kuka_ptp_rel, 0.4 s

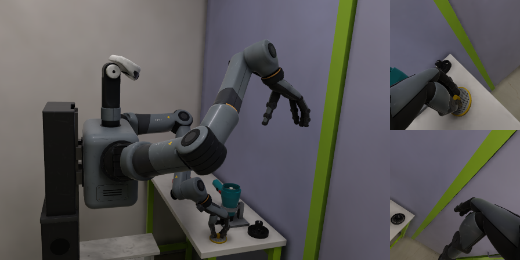R joints 90 85 -42 106 92 -98 44, 540 -276 524, 0 0 -100, 100 0 0, 96, tips 17 -13 122, 29 106 123, 6 107 125, -18 107 121. L joints 91 34 -116 121 32 -69 126, 461 -39 23, 2 0 -100, -100 5 -2, 9, tips 17 -34 124, 25 -60 125, 6 -59 125, -13 -40 67. Torso joints 614. Base. Camera -50 -1192 717, 31 92 -22, 95 -31 6

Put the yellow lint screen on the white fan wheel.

L: PTP_REL {A1 0.25, A2 0.29, A3 0.26, A4 0.33, A5 0.34, A6 -0.10, A7 -0.23}
L: GRIP(0.0)
L: SET_thumb({thumb_x 0.4, thumb_y -4.6, thumb_z -1.6})
L: SET_index({index_x -0.5, index_y 2.8, index_z -0.5})
L: SET_middle({middle_x 0.0, middle_y 1.8, middle_z -0.8})
L: SET_ring({ring_x 0.0, ring_y 0.0, ring_z -1.6})
